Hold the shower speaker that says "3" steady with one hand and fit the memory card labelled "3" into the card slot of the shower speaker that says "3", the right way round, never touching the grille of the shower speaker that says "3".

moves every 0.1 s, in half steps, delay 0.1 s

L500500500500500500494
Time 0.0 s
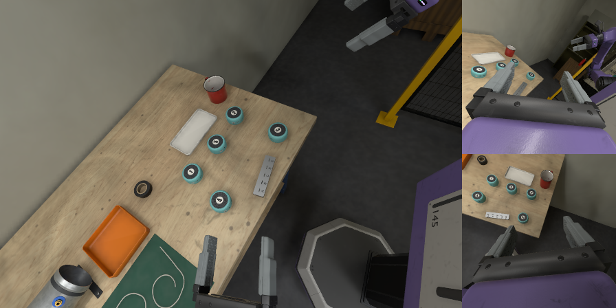C562 R551579361437573526513478597094e642598367 L488592259510507599594468493094e519590129

R494512500 L504512510496502502500
R486530498498498498500 L509530528492504504493
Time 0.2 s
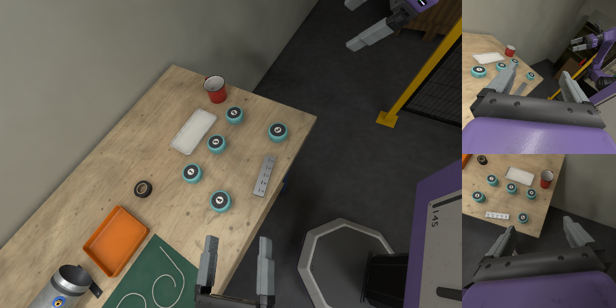C562 R551579361437573526513478597094e642598367 L488592259510507599594468493088e519590129

R476552497496496498500 L514552550486506508500
R470568497496492496500 L516568569482508511494
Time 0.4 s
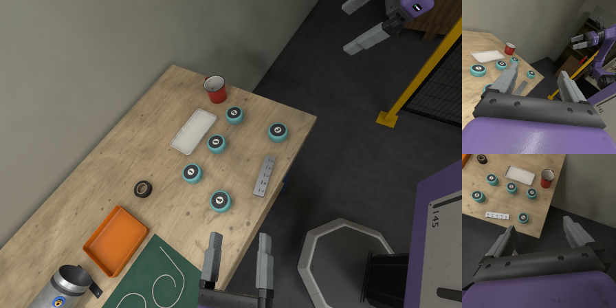C562 R550582361437574525513478597094e642599367 L489595261511510599595469492081e518587130

R464580499496492496500 L520582579478510513500
R460590497496492494500 L521590583474512515494
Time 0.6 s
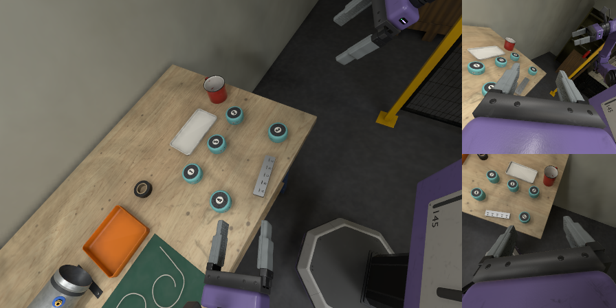C562 R547589361437575522510479597094e643601366 L490601267513516598596472492075e513580134

R458596495494492494500 L523596583471514517500
R458598493494490494500 L521598583469514519494
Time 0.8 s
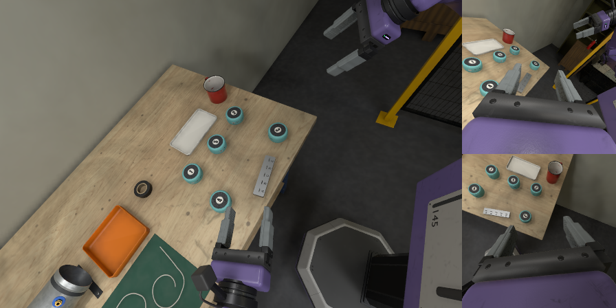C562 R543597360438576520507480598094e644602365 L492610275516525596596476490069e506575142

R458598493492488494500 L520600581467516519500
R458598493492488494500 L518600579465516519493
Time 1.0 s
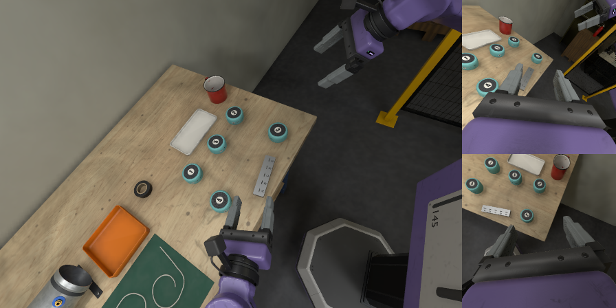C562 R539606360439578517504482598094e645603365 L494618282519534592597480487063e500571152

R458598495492488494500 L516598573465516521500
R458598495494488494500 L512594566465516521494
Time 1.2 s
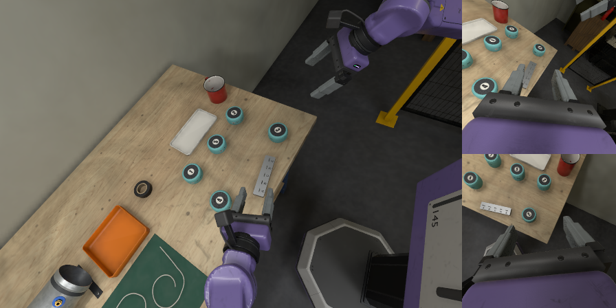C562 R536614359441580512500485599094e644604365 L496627289522545587597484484056e495566164

R460598493492488494500 L508588558463516523500
R460600491492486492500 L504582550463516523500
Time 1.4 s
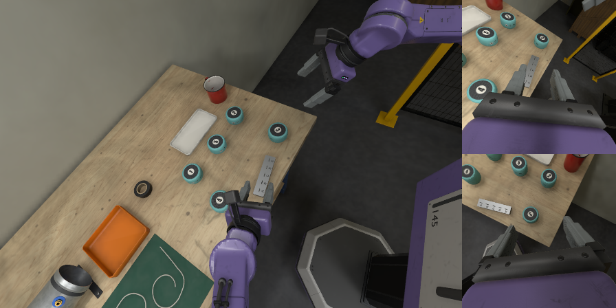C562 R532623358442581509496486599094e644603366 L497636295523555580597488480050e492563177

R462598491490486492500 L501576540463516523500
R462598493490484490500 L499572532463516521500e532470627
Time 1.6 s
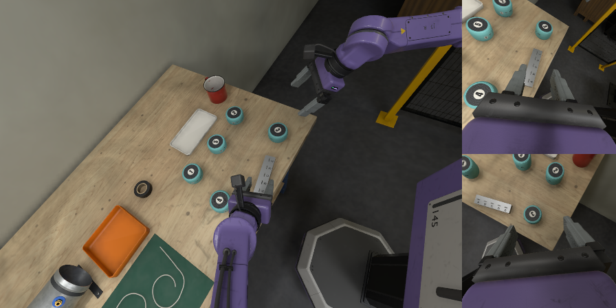C562 R528632358444583504491489599094e642601367 L497643300523565572597492476050e493558190

R466592493490484492500 L495564524465514521500e539476613
R470584491490484492500 L492554516469514519500e541482601
